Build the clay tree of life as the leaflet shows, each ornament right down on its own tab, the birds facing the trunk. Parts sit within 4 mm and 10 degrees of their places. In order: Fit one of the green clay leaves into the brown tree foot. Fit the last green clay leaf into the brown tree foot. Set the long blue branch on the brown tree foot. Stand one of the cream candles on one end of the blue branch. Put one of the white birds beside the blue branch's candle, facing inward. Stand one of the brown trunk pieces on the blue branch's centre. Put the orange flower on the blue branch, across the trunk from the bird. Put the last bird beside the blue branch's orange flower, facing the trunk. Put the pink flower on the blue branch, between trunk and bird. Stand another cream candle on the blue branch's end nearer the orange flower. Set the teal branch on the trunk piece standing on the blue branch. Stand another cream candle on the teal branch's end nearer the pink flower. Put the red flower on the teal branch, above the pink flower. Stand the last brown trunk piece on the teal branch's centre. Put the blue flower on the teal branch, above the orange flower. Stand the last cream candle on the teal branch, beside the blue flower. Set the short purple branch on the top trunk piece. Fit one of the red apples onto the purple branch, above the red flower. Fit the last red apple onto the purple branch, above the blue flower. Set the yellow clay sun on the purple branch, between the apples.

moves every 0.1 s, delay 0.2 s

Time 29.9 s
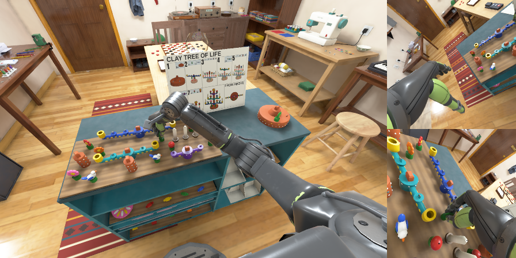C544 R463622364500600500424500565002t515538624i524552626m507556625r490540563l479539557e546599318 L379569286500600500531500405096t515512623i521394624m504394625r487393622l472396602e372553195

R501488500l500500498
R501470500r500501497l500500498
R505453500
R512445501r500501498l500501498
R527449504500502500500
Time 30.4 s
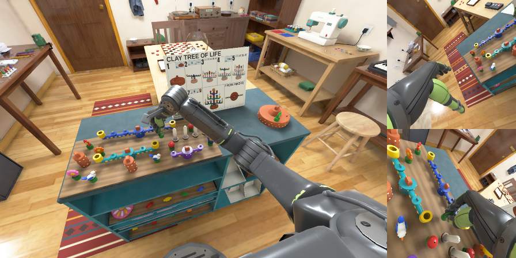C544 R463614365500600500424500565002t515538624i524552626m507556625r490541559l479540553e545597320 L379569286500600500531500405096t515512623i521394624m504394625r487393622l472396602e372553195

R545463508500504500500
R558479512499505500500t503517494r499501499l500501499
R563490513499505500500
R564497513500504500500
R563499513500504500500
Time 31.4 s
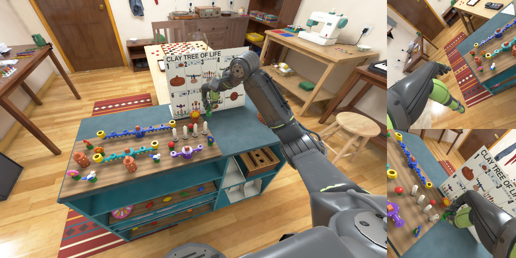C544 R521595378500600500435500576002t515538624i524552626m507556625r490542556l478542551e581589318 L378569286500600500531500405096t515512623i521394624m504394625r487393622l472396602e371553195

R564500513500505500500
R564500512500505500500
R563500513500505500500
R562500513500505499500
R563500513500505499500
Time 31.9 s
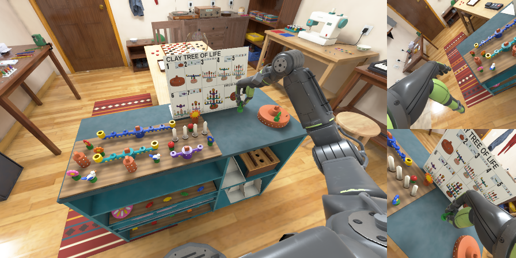C544 R552595385499600500442500581002t515538624i524552626m507556625r490542556l478542551e595586311 L378569286500600500531500405096t515512623i521394624m504394625r487393622l472396602e371553195

R563500512500505500500
R563500513500505500500
R563500513501505500500
R562502513501505500500
R558505512500505499500
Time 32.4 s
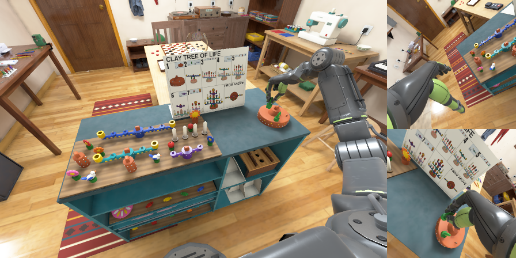C544 R590596393499600499450500587002t515538624i524552626m507556625r490542556l478542551e604578307 L378569286500600500531500405096t515512623i521394624m504394625r487393622l472396602e371553195

R551510511500504499500
R539516508500503499500
R524522505500502499500
R512521503501501499500
R505516501
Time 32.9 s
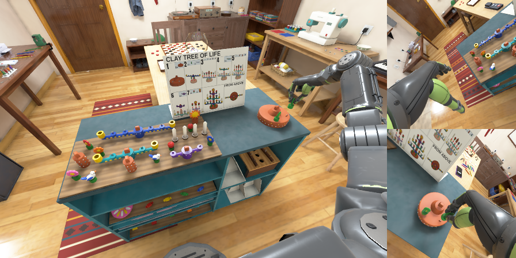C544 R613602398499600499456501590002t515538624i524552626m507556625r490542556l478542551e603571310 L378569286500600500531500405096t515512623i521394624m504394625r487393622l472396602e371553195

R500511500
R499507499
R499503500
R499502500
R499502499
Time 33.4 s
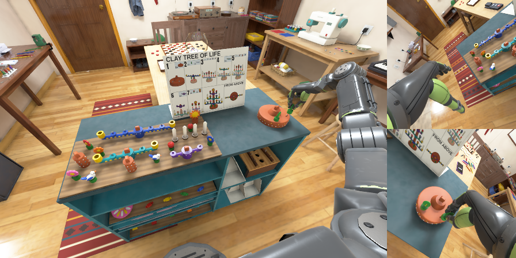C544 R615609399500600500457500590002t515538624i524552626m507556625r490542556l478542551e602573311 L378569286500600500531500405096t515512623i521394624m504394625r487393622l472396602e371553195

hold
R500500499
hold
hold
hold
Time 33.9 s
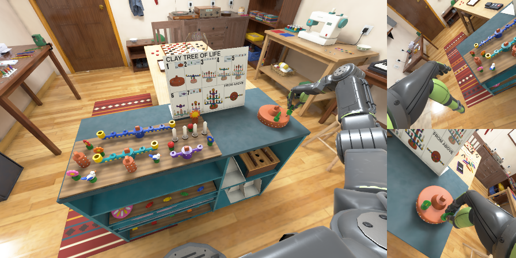C544 R615611399500600500457500590002t515538624i524552626m507556625r490542556l478542551e602574310 L378569286500600500531500405096t515512623i521394624m504394625r487393622l472396602e371553195

Rt504517494i497491496r500501499
hold
R500499500
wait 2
R500499499500502501500
R500499499500504501500
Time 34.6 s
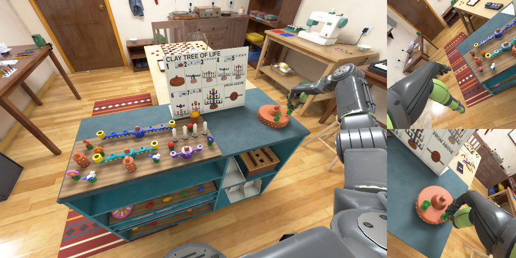C544 R615611399500600500457500590002t515538624i524552626m507556625r490543556l478542551e602574311 L378569286500600500531500405096t515512623i521394624m504394625r487393622l472396602e371553195

R500499499500506502500
R500500499501507502500
R500500500501507502500
R500500500500507502500
R500500500500505501500
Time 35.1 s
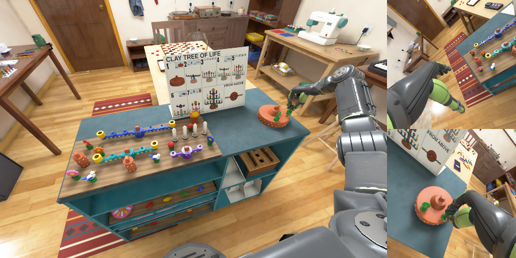C544 R615611399497600500464499593002t515538624i524552626m507556625r490543556l478542551e603576309 L378569286500600500531500405096t515512623i521394624m504394625r487393622l472396602e371553195

hold
R500500499
hold
R500501499
R500503499
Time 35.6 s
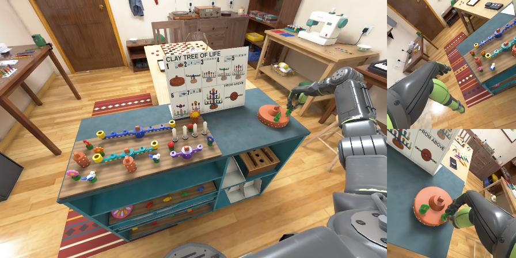C544 R615612399496600501471498596002t515538624i524552626m507556625r490543556l478542551e604577307 L378569286500600500531500405096t515512623i521394624m504394625r487393622l472396602e371553195

R500505499
R500499499
hold
hold
hold
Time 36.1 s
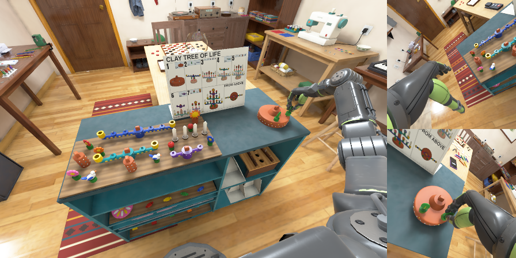C544 R615612399496600501471498596002t515538624i524552626m507556625r490543556l478542551e604578307 L378569286500600500531500405096t515512623i521394624m504394625r487393622l472396602e371553195

hold
hold
R499499500
R499497500500501500500i498492497m499493497
R499495500
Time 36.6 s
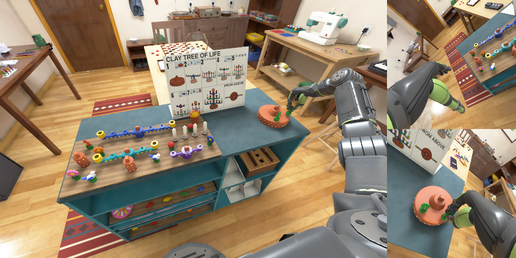C544 R615612399496600501471498596002t515538624i524552626m507556625r490543556l478542551e604578307 L378569286500600500531500405096t515512623i521394624m504394625r487393622l472396602e371553195

hold
hold
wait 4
R499498499
R498498499
hold
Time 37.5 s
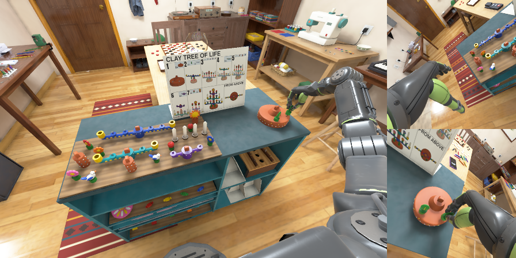C544 R615611399496600501471498596002t515538624i524553626m506556625r490543556l478542551e604577307 L378569286500600500531500405096t515512623i521394624m504394625r487393622l472396602e371553195

hold
hold
R500499499500501501500
R499500499501503501500
R500500499501505500500
R500499499500506500500
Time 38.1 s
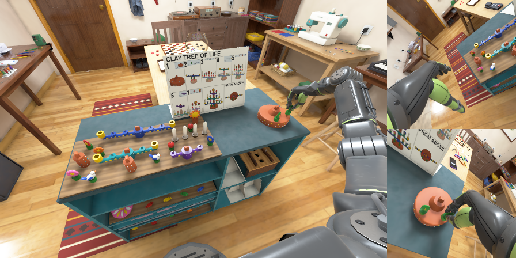C544 R615611399495600501472498596002t515538624i524553626m506556625r490543556l478542551e604578307 L378569286500600500531500405096t515512623i521394624m504394625r487393622l472396602e371553195

R500499499500505500500
hold
hold
hold
R499501500
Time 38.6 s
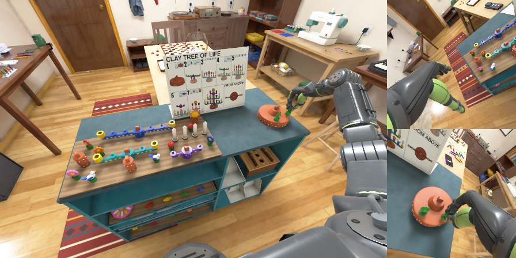C544 R615612399495600502480497598002t515538624i524553626m506556625r490543556l478542551e606580305 L378569286500600500531500405096t515512623i521394624m504394625r487393622l472396602e371553195

R499503500
R500505499
R500506499t502516494
R500499500500500500500
R500499500
hold
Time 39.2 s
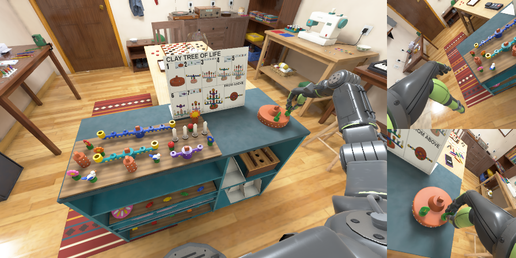C544 R615613400495600503480496598002t515538624i524553626m506556625r490543556l478542551e606580305 L378569286500600500531500405096t515512623i521394624m504394625r487393622l472396602e371553196

hold
hold
hold
R501498499499500500500
R502496498
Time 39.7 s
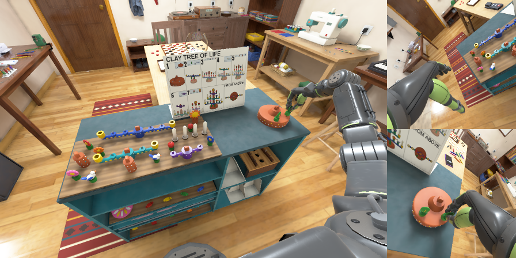C544 R615612399495600502480497598002t515538624i524553626m506556625r490543556l478542551e605580305 L378569286500600500531500405096t515512623i521394624m504394625r487393622l472396602e371553195

R501496499
hold
hold
hold
hold
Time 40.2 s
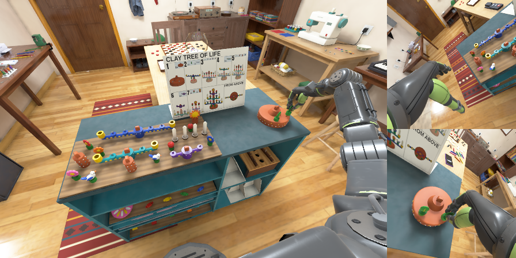C544 R615612399495600501480498598002t515538624i524553626m506556625r490543556l478542551e605579305 L378569286500600500531500405096t515512623i521394624m504394625r487393622l472396602e371553195

hold
R499500499501502500500
R499501499
R500503499
R500504499
R500505499
R500504499
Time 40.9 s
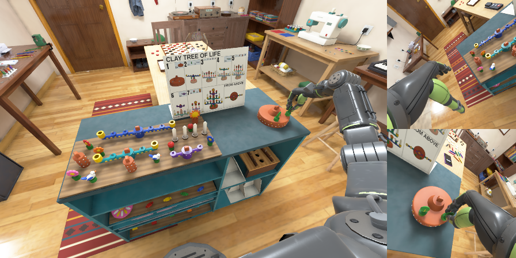C544 R615613399495600502481497598002t515538624i524553626m506556625r490543556l478542551e606580304 L378569286500600500531500405096t515512623i521394624m504394625r487393622l472396602e371553195

R500504499
R499503500
hold
hold
hold
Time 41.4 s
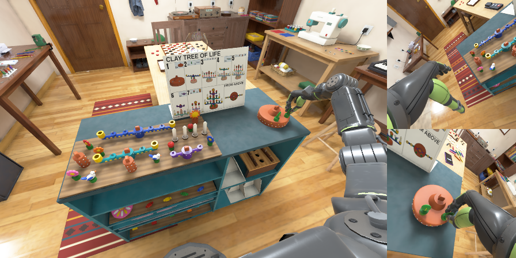C544 R615615399495600502481497598002t515538624i524553626m506556625r490543556l478542551e606581304 L378569286500600500531500405096t515512623i521394624m504394625r487393622l472396602e371553195

Rt501508498i499496499m500496499
Rt501500500i500499500m500499500
Rt500498500i500502500m500502500
R500500499t500496500i501507501m500504500
Rt500492500i501512500m500510500r500499502l500499501
Rt500493500i499511499m500508500r501497503l501497503
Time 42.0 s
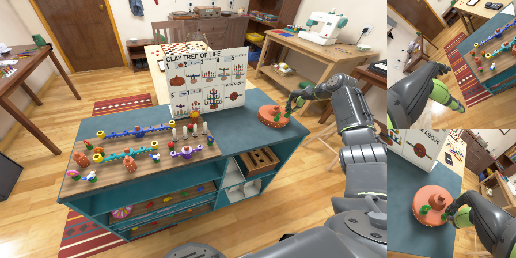C544 R615615399495600502481497598004t515536625i525553626m506557625r490543556l478542551e605581304 L378569286500600500531500405096t515512623i521394624m504394625r487393622l472396602e371553195

Rt500496500i499506499m500503500r500498506l501498505
Ri499501499r500499504
Rr500500503l500500502
Rr500500502l500500503
Rr500500502
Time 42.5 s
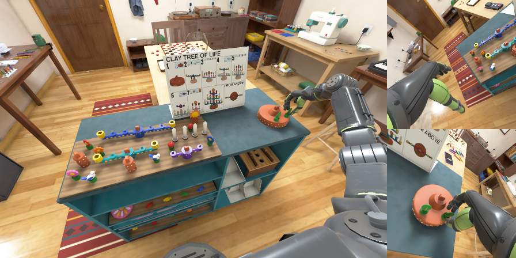C544 R615616399495600502481497598021t515529625i524565626m506565625r490540561l479539555e606581304 L378569286500600500531500405096t515512623i521394624m504394625r487393622l472396602e371553195

Rr500500502l500500503
Rr500500502
Rr500500502
Rr500500502l501500501
R497490499t500489500i500512500m500512500
R492473498t500481500i500519500m500519500
R478467496
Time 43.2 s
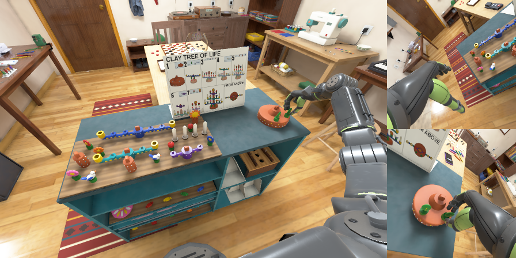C544 R615615399495600502481497598021t515529625i524564625m506564625r490540566l479539559e606581304 L378569286500600500531500405096t515512623i521394624m504394625r487393622l472396602e371553195

R457475493500500499500
R442486491
R437494491
R436498491499499500500
R436500491
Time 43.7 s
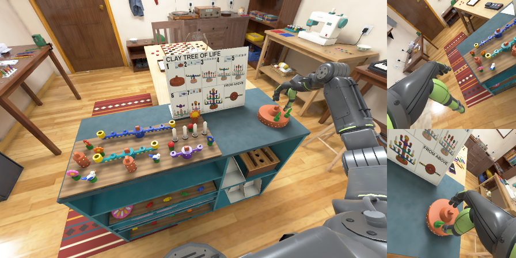C544 R595603396496600503482496598058t515510625i524583625m506583625r490540566l479539560e607582302 L378569286500600500531500405096t515512623i521394624m504394625r487393622l472396602e371553195

R436500491
R436500490500500499500
R437500491500499499500
R436500491499499500500
R437500491
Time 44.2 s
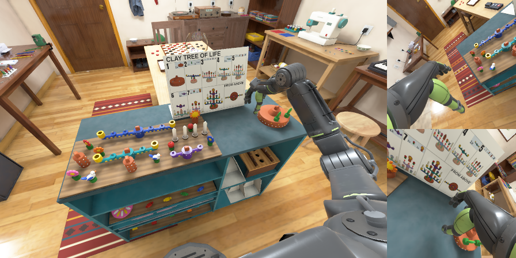C544 R560604391497600502481497598058t515510625i524583625m506583625r490540566l479539560e599589305 L378569286500600500531500405096t515512623i521394624m504394625r487393622l472396602e371553195

R437500491
R436500490500499499500
R438500490
R437500490
R437501491500499500500
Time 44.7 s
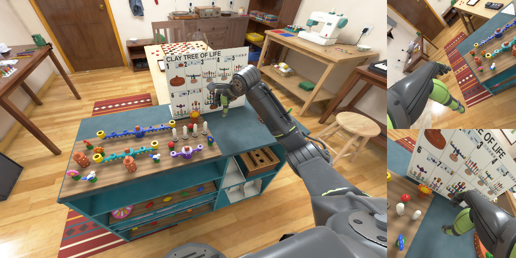C544 R522605385498600501479498598058t515510625i524583625m506583625r490540566l479539560e577594316 L378569286500600500531500405096t515512623i521394624m504394625r487393622l472396602e371553195

R438501491
R438500490
R437500490500500499500
R438500490500499499500e452489506
R438500490e458482507
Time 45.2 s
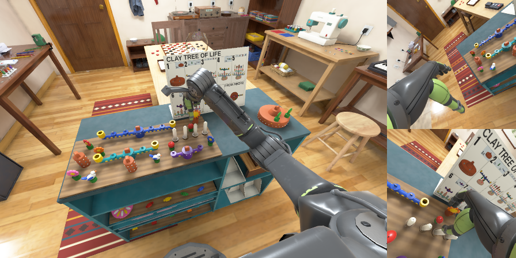C544 R491605380498600501479499598058t515510625i524583625m506583625r490540566l479539560e557595321 L378569286500600500531500405096t515512623i521394624m504394625r487393622l472396602e371553195

R438500491e456480504
R440500491500500500500
R441501490e451480495
R446503491500499500500e459474496
R454505493e466473496
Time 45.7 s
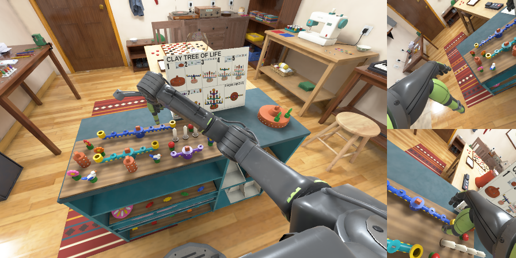C544 R457606375500600500478500597058t515510625i524583625m506583625r490540566l479539560e531586323 L379569286500600500531500405096t515512623i521394624m504394625r487393622l472396602e372553195

R467508495e475478496
R482513497e486488497
R492512499e494495498
hold
hold
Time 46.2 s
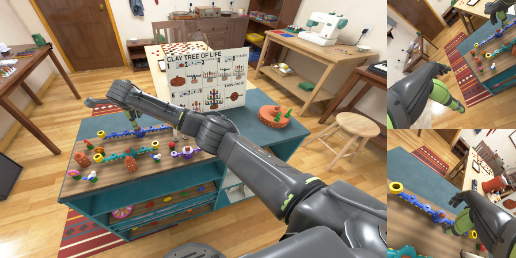C544 R438612372501600500477500597058t515510625i524583625m506583625r490540566l479539560e515575321 L379569286500600500531500405096t515512623i521394624m504394625r487393622l472396602e372553196

hold
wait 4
R502499500
R503499500
hold
hold
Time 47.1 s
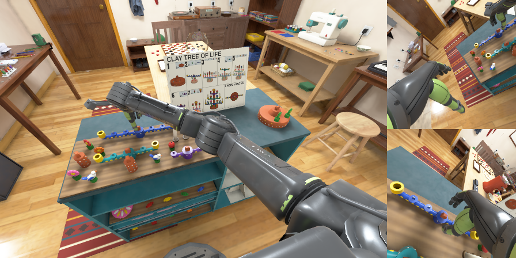C544 R437613372500600500477500597058t515510625i524583625m506583625r490540566l479539560e515574321 L379569286500600500531500405096t515512623i521394624m504394625r487393622l472396602e372553195

R501499499
R501500499t500501500i500499500
R500508500t501506499i499497500m500497499r500500499l500500499e499500499
R499517500t500501500i500499500m500499500r499500500l500499500e500500499
R500521501t501506500i500497500m500497500r500500499l500500499e500499500
R501520500t500499500i500500501m500500501r500500501l500500501e500501500
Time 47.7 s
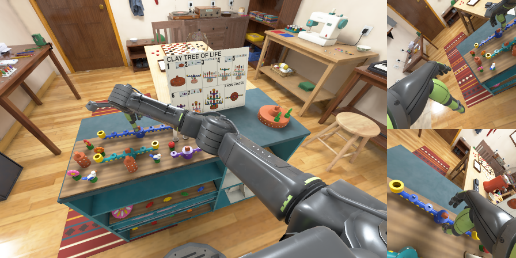C544 R437616372500600500477500597054t515513624i524581625m506582625r490540566l479539559e515575321 L379569286500600500531500405096t515512623i521394624m504394625r487393622l472396602e372553195

R502517500i500501500e500502499
R501512500i500501500m500501500e498500499
R501506500
hold
Rl500500499
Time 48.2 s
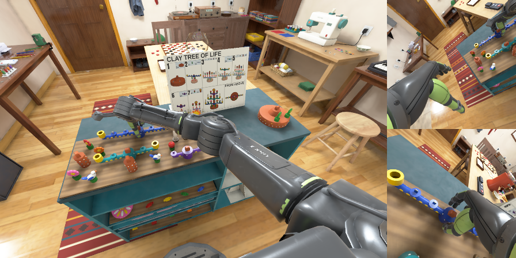C544 R437625372500600500477500597054t515512624i524581625m506581626r490540566l479539560e515575321 L379569286500600500531500405096t515512623i521394624m504394625r487393622l472396602e372553195

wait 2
Rt500505500i500495500m500495500
hold
Rt500505500i500495500m500495500
Rt500504500i500495500m500495500
Rt500504500i500495500m500495500
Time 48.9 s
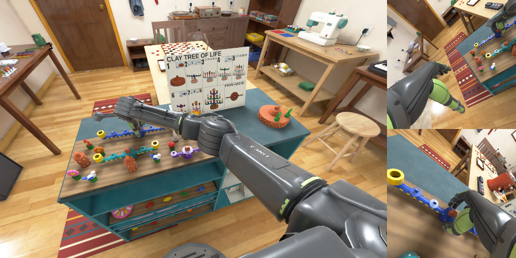C544 R437625372500600500477500597046t515516624i524577625m506577625r490540566l478539559e515575321 L379569286500600500531500405096t515512623i521394624m504394625r487393622l472396602e372553195

Ri500495500m500495500
Rt500499500i500495500m500495500
Ri500495500m500495500
Rt500505499i500498499m500498499r500500499
Rt501517497i499495498m500495498r500500497l501500498
